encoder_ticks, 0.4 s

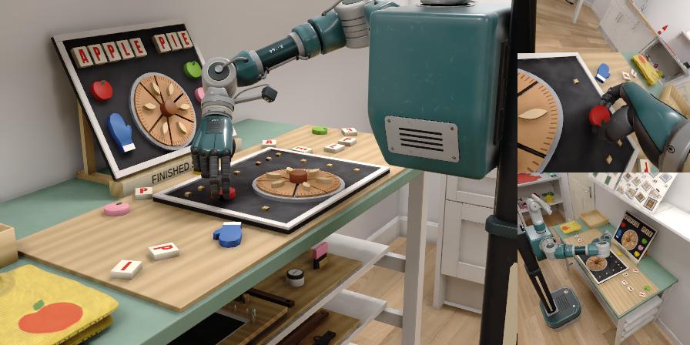R joints 93 33 -111 89 -45 60 96, 479 -16 45, -2 3 -100, -51 86 4, 40, tips 15 17 124, 24 72 125, 6 73 125, -10 42 56, -22 41 52. Torso joints 631. Base. Camera -315 965 480, 56 -77 -30, -81 -58 -2
3112,2428,782,3060,1537,2735,3139,40,15,17,124,24,72,125,6,73,125,-10,42,56,-22,41,52,631,0,0,2048

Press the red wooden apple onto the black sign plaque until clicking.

3103,2426,780,3055,1534,2730,3134,26,16,39,120,23,62,123,6,62,122,-10,42,57,-21,41,52,631,0,0,2048
